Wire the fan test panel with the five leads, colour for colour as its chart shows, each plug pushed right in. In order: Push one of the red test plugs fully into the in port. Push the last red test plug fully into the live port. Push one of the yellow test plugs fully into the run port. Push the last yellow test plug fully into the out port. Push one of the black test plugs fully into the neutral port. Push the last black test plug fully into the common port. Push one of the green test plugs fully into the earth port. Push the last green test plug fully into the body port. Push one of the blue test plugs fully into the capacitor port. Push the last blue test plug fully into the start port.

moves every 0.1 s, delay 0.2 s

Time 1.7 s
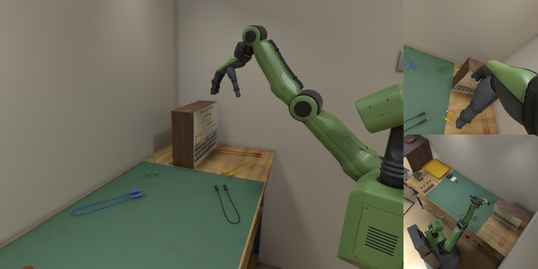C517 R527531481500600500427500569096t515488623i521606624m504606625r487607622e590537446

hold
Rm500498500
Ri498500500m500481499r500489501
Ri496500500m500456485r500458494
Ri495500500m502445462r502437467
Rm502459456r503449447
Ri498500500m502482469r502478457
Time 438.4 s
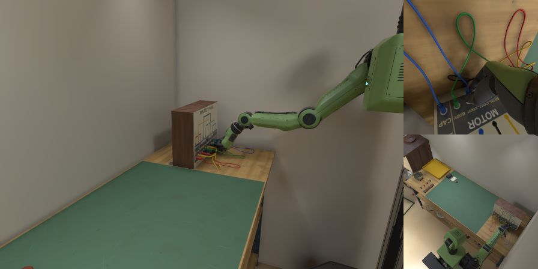C517 R529610564440536571478578442000t514536625i516557626m507545565r490543557e626563515

R499499501499501500500t504525490i504476489
R498499501i504475488
R498500501499501501500t504526489i504475488m500500499r500500499
hold
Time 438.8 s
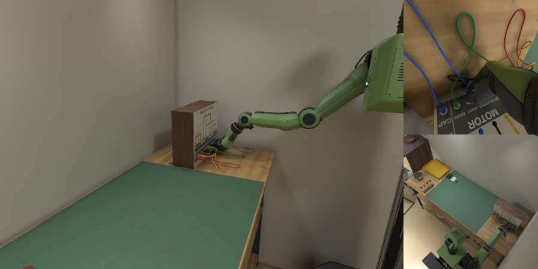C517 R528610564440536571478578442000t513537624i517557626m507545564r490543557e626563515

R499500501500501501500
R499500501
hold
hold
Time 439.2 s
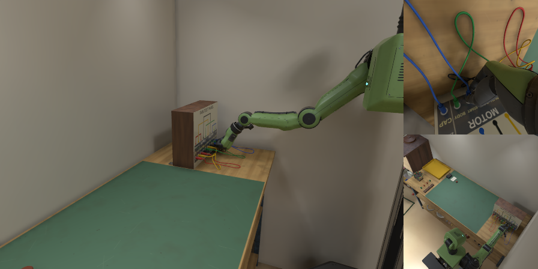C517 R528610564441536572476577441000t512537624i516556626m507545563r490543556e626562515

R497500501
R496499502
R495499502
R494499502
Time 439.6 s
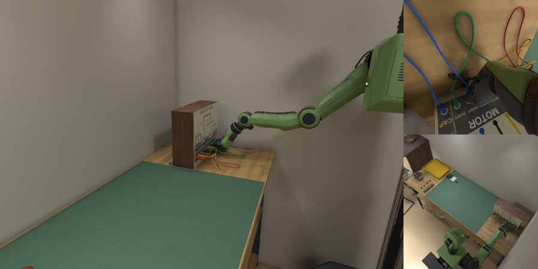C517 R528610564441536572476577441000t512537624i516556626m507545563r490543556e625562515

R493499503
R492498503
hold
R494498503
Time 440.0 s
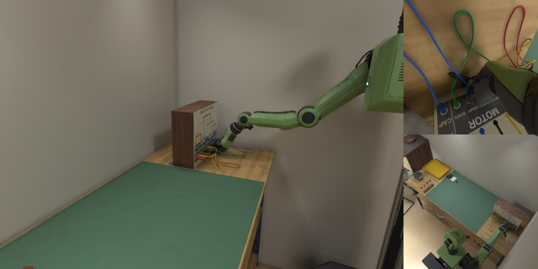C517 R528610564441536572476577441000t512537624i516556626m507545563r490543556e625561516

hold
hold
R495498502t505528488i505473487
Rt506530486i506471485
R494498502t506531486
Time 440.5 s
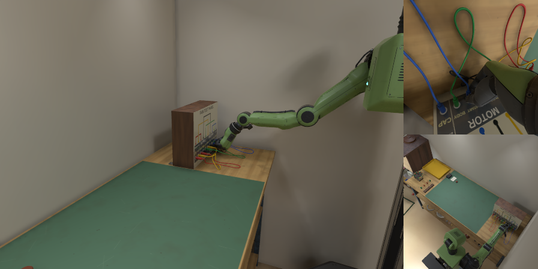C517 R527610564441536572477578441000t512537624i516556626m507545563r490543556e624561516

R493498503
hold
hold
R496499502t506530486
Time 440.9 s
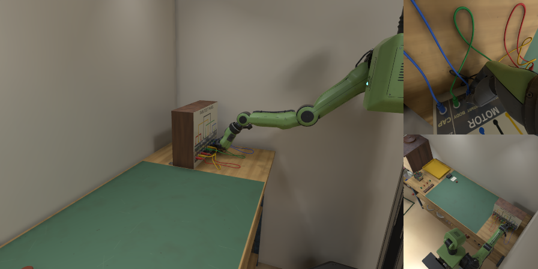C517 R527610564441537572477577441000t513537624i516556626m507545563r490543556e624560516

R498500502t505522491i504479490m500500502r500500502
R499500502t503507497i501494497m500499503r500498506
R500499501t503496500i500505500m499499510r500499507
R504500499t502494500i499506500m499499509
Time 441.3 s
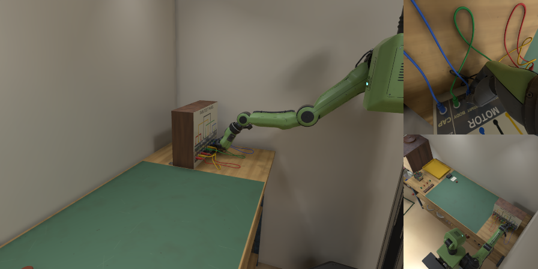C517 R527610564441536572476577441000t513537624i516556626m507545563r490543556e624561516

R508500497t502494501i499506500m499500508r500499505
R511501496t501497500
R511502496t500499500m500501505
R507501498500500500500m500500502
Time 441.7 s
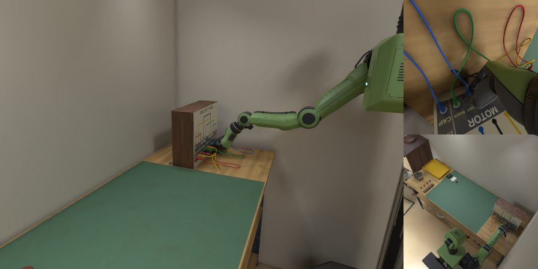C517 R528609564440536572476577442006t515532624i516561625m506543573r490541564e626563515

R502500500i500499500m500500499
hold
hold
Rt500501500
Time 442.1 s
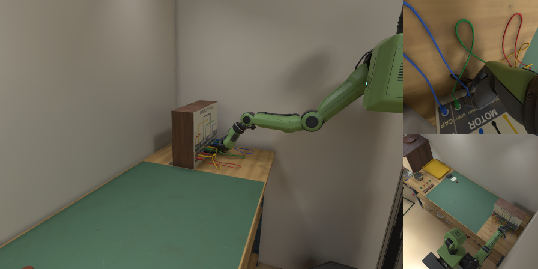C517 R531610563441536572476577441008t515531624i515564626m506544576r490540566e629566514

hold
Rt500505500i500495500
R499500501
R498500501t500504500i500495500
Rt500504500i501494500
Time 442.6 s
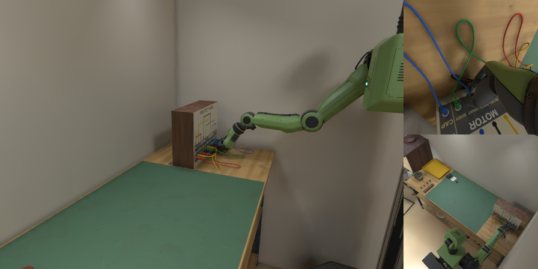C517 R531610563441536572476577441002t515534624i516559626m506544574r490540566e629566514

Rt500504500i501495500
Rt500504500i501495500
R500500500t500502499i500496499
Rt500506498i501492497m500500498r500500499
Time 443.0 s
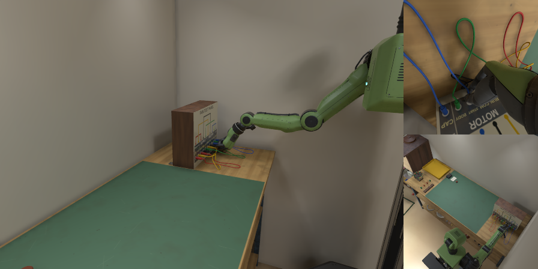C517 R531610563441536572476577441000t515537625i516556626m506544574r490540566e628565514

Rt501512496i502487495m500500497r500500497
Rt501514496i502486495m500500497
R499500500t502516495i503485494m500500497r500500497
R497500501t501510497i502489497m500500497r500500497
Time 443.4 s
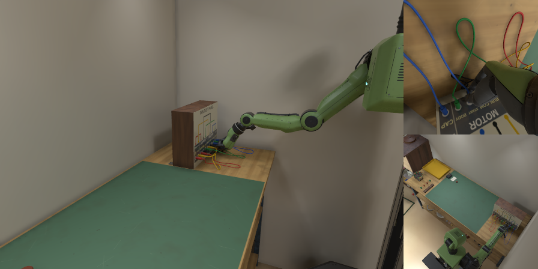C517 R531610563441536572476577441000t515538624i516553626m506544572r490540564e628565514

R495499502t501510497m500500497
R494499503t500511496i501488495m500500497r500500497
R492499504t501514495i502485494m500500497
R491498504t501517494i503483493m501500497r500501497
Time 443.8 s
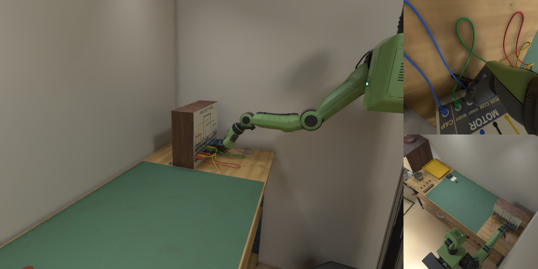C517 R530610563441536572476577441000t516538625i517553626m506544568r490540561e628565514

R491498504t501519494i503482493m501500497
Rt500520492i500480491m500500497r500501498
R493500502t499520492i497479490m500501498r500501499
hold
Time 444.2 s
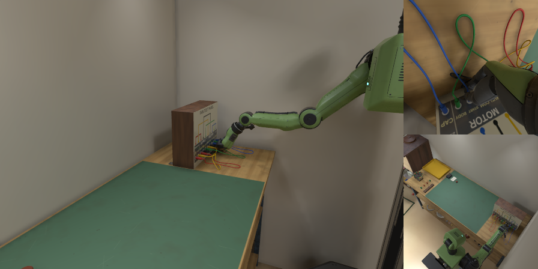C517 R530610564441536572476577441000t517540624i519553626m507544564r490541557e626563515

Rm500501499r499501499
R491497502r499501499
R489496502
R489495502
